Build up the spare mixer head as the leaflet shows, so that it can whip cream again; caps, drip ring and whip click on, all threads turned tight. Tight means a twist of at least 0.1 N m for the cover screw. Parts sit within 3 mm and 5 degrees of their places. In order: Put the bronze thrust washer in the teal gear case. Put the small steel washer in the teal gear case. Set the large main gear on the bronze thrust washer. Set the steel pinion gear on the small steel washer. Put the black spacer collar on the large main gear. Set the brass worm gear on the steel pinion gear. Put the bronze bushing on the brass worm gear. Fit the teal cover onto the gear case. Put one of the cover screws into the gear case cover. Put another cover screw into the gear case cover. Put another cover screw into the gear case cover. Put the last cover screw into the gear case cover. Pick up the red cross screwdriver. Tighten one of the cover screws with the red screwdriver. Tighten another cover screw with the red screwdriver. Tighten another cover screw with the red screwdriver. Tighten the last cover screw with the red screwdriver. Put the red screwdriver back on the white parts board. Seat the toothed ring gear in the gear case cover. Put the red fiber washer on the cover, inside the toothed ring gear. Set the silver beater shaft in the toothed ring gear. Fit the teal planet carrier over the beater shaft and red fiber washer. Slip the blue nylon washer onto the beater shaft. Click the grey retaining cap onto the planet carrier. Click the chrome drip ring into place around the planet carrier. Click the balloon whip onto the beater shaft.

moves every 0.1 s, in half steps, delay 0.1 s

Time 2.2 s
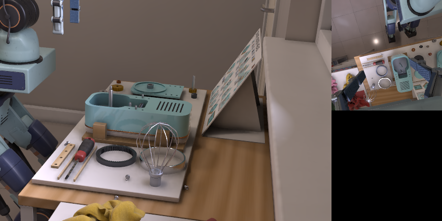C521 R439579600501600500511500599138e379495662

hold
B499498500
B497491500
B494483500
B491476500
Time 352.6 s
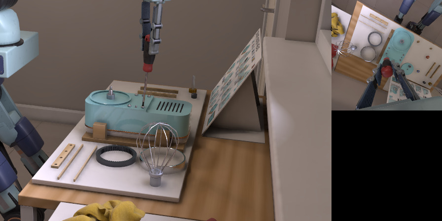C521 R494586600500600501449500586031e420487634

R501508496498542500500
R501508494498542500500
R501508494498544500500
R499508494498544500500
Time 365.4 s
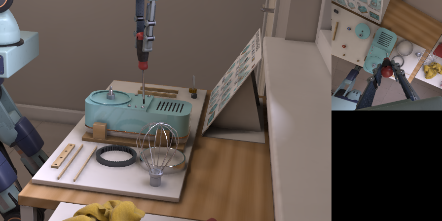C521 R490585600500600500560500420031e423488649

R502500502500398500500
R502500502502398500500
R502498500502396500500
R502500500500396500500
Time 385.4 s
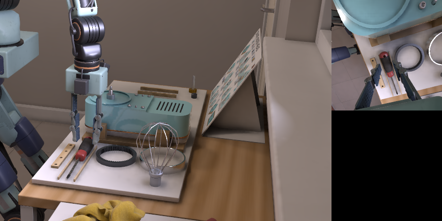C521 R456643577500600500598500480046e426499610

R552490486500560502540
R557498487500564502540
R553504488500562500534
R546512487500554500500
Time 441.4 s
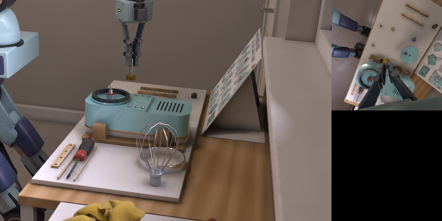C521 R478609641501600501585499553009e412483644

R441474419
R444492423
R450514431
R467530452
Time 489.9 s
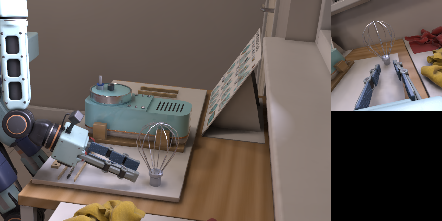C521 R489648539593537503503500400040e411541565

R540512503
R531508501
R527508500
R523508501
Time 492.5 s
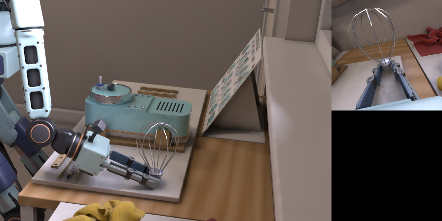C521 R501653540593537502503500400032e417547566

hold
hold
R500500500500500500510
R500500500500500500506
hold
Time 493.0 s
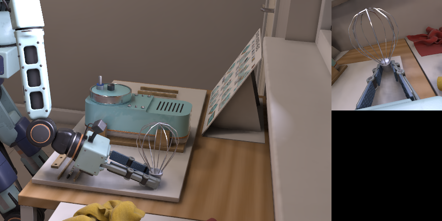C521 R501653540593537502503500400033e417547566

hold
R498500500
R496500499
R496500499500500500462
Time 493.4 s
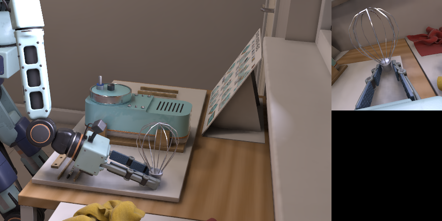C521 R500653540593537502503500400038e417546566

hold
hold
hold
hold
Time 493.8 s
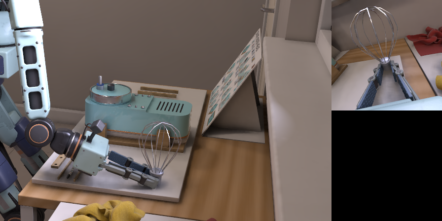C521 R500653540593537502503500400026e417546566

hold
hold
hold
R500488502
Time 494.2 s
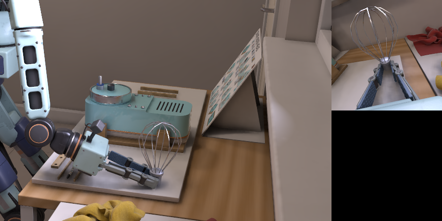C521 R500653539593537502503500400026e417546566

R500476502
R502468500
R502470502
R496464509500496498500
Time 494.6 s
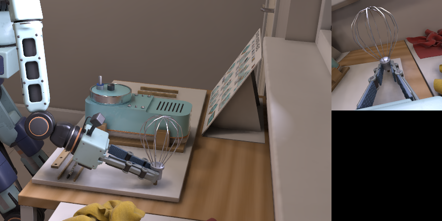C521 R500648540593538502503500400024e416543567

R488456521500494498500
R472454547500488500500
R459454573502480500500
R450454585502476498500
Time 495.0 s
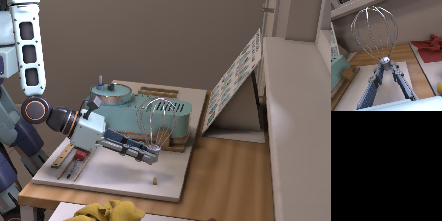C521 R495639548592538508509499400024e415534569

R448456588501476496500
R448454590501476496500
R449454592502474498500
R449454592500474498500
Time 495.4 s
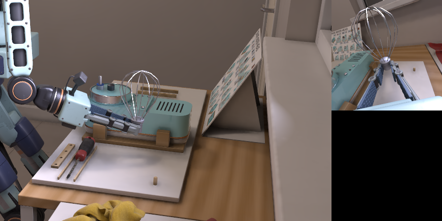C521 R484629567590536524526499403024e410523573

R450454589502476498500
R448454590502474498500
R449456592502474498500
R448456590502474498500
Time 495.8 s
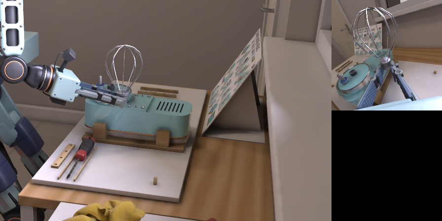C521 R472619586585535539542499409024e406512579

R448456590502476498500
R450460589502476498500
R453468582502478498500
R462480566502482500500
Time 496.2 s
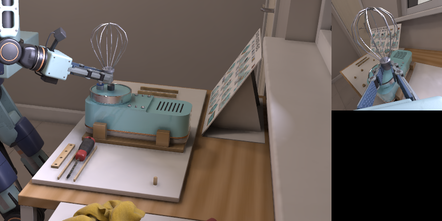C521 R461610606578534553557498418024e403503587

R474492547502484500500
R487498523
R495500507
hold
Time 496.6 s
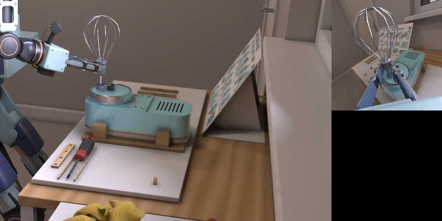C521 R456609614573533560564499423024e402500589

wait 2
R500504500
R500508502
R501510504502500500500
R501510504
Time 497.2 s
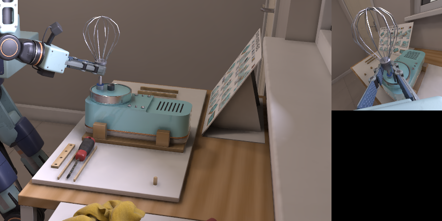C521 R456610614573533560564499423024e402501588

R500510500
R500510500
R500510500
R500510500
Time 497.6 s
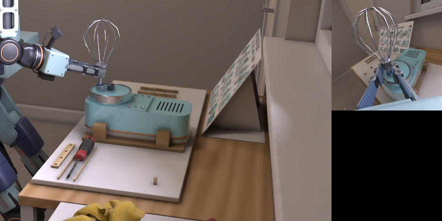C521 R456612615573533560564499423024e403504586

R500510500
R498510500
R498512500
R500514502
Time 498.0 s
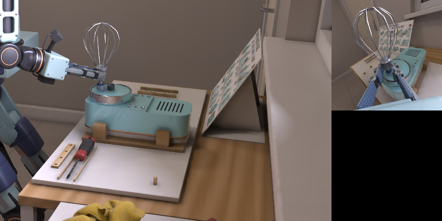C521 R456614614573532560564499423024e404505584

R500498500500500500500
hold
hold
R500498502500500500500
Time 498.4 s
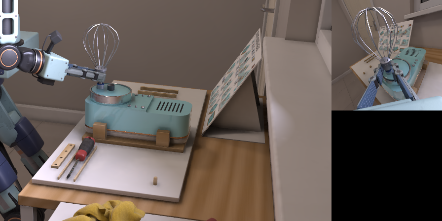C521 R456614614573532560563499423024e403506584

hold
hold
hold
R500502500
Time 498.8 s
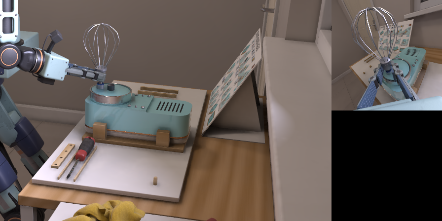C521 R456614615573533560563499423024e404505584

R500508500
R500510500
R500510500
R500512500
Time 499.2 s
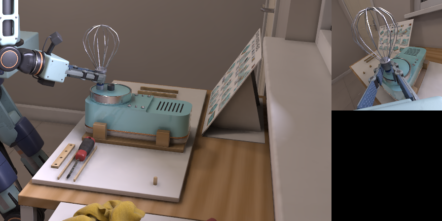C521 R456615615573532560563499423024e404507583

R500516502
R500518502
R500520502
hold
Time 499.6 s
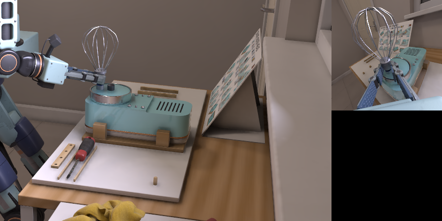C521 R456616615574530560563499423024e404509581

hold
hold
R500504500
R500500500498500502520
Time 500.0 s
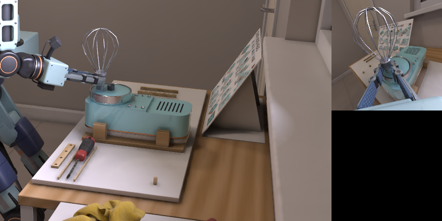C521 R456618615574531560563499423024e404509581

hold
hold
hold
hold
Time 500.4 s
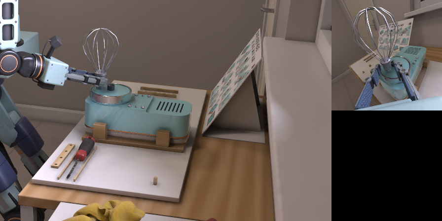C521 R456618615574532560563499423044e404509581

hold
R498498498
R485492489
R472486478
R462478470
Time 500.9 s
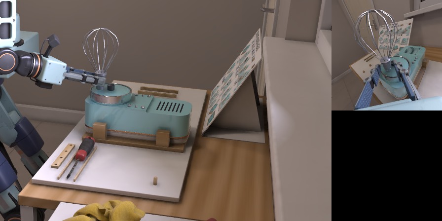C521 R454616613573532560563499423044e404508582

R458470467
R455460465
R457454465
R465462471
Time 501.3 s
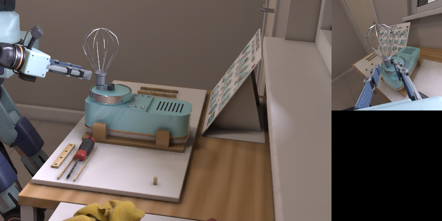C521 R445609605574533559563499422044e398503584

R478476483
R490488490
hold
R500500500
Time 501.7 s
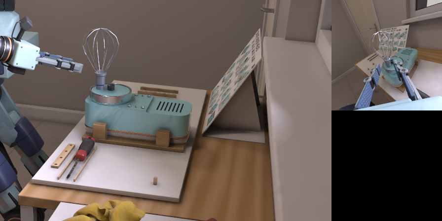C521 R440604602573533559563499422044e394499588

hold
hold
hold
hold
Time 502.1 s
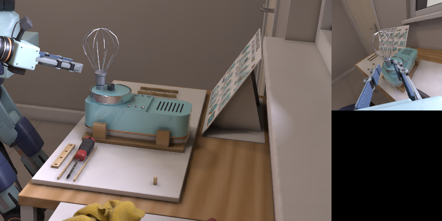C521 R440604602574532560563499423044e394499588

hold
hold
hold
hold
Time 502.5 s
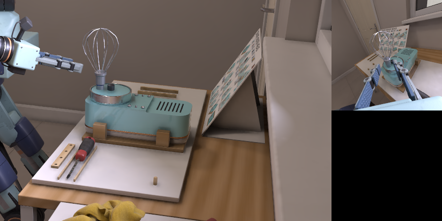C521 R440604602574532560563499423044e394499587

done
